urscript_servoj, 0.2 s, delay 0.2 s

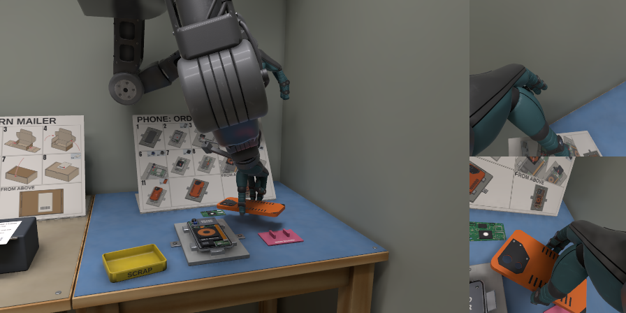R joints 10 24 -73 96 -2 -44 32, 286 48 58, 0 0 -100, 67 74 0, 74, tips 14 3 125, 23 93 126, 6 92 125, -10 43 56. L joints -11 19 -8 139 6 -89 20, 402 220 328, 0 0 -100, -100 0 0, 96, tips 15 12 123, 21 -106 124, 4 -106 125, -13 -107 122. Torso joints 590. Base. Camera -23 -805 368, 30 93 -20, 95 -30 1
servoj([0.1809, 0.4120, -1.2776, 1.6825, -0.0368, -0.7709, 0.5639]) # right
rq_move(57) # right
set_thumb([0.014, 0.003, 0.125]) # right
set_index([0.023, 0.093, 0.126]) # right
set_middle([0.006, 0.092, 0.125]) # right
set_ring([-0.010, 0.043, 0.056]) # right
servoj([-0.1988, 0.3318, -0.1440, 2.4330, 0.1061, -1.5456, 0.3421]) # left
rq_move(0) # left
set_thumb([0.015, 0.012, 0.123]) # left
set_index([0.021, -0.106, 0.124]) # left
set_middle([0.004, -0.106, 0.125]) # left
set_ring([-0.013, -0.107, 0.122]) # left
set_torso([0.590])
set_base([0.000, 0.000, 0.0000])

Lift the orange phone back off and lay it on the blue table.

servoj([0.4038, 0.3441, -1.4164, 1.4698, 0.2846, -0.6104, 0.3252]) # right
rq_move(98) # right
set_thumb([0.015, 0.017, 0.126]) # right
set_index([0.023, 0.088, 0.127]) # right
set_middle([0.006, 0.082, 0.124]) # right
servoj([-0.1999, 0.3319, -0.1431, 2.4330, 0.1073, -1.5451, 0.3419]) # left
